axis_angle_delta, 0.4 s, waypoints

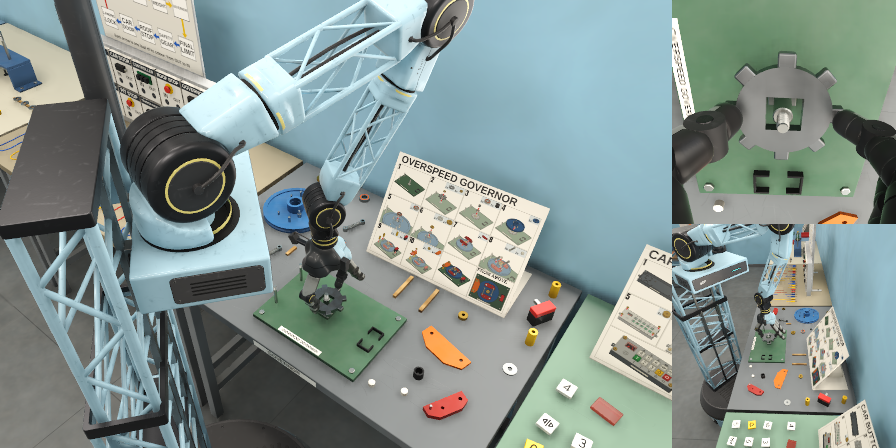R 324 196 89, 1 0 -100, 78 63 1, 70, tips 0 -45 176, 30 102 174, 0 49 178, -30 102 174. Base. Camera 132 -741 1151, 17 73 -66, 97 -22 0

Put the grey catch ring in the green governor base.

position: 0.0 0.0 -3.1; rotation: 0.20 -0.98 -0.01 0.5; gripper: 5.6; thumb: 0.0 2.7 -0.7; index: 0.0 0.6 -0.4; middle: 0.0 -4.1 -1.0; ring: 0.0 0.6 -0.4
base: 0.0 0.0 0.0
